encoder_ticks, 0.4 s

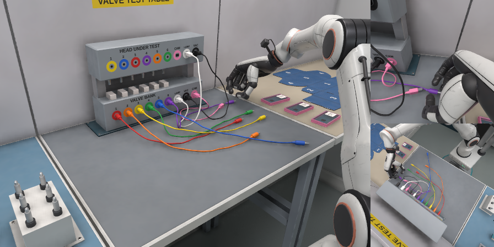R joints 35 41 66 27 71 -59, 746 -241 889, 1 50 -87, 100 -7 -3, 11, tips 24 43 155, 25 91 156, 9 61 105, -14 57 94, -30 55 84. Torso joints 357. Base. Camera -83 460 1312, 77 -45 -45, -50 -87 1
2441,2511,2797,2359,2861,1372,11,24,43,155,25,91,156,9,61,105,-14,57,94,-30,55,84,357,0,0,2048

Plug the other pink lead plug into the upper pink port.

2441,2507,2816,2385,2839,1355,11,24,42,155,24,90,156,9,61,105,-14,57,94,-30,55,84,357,0,0,2048
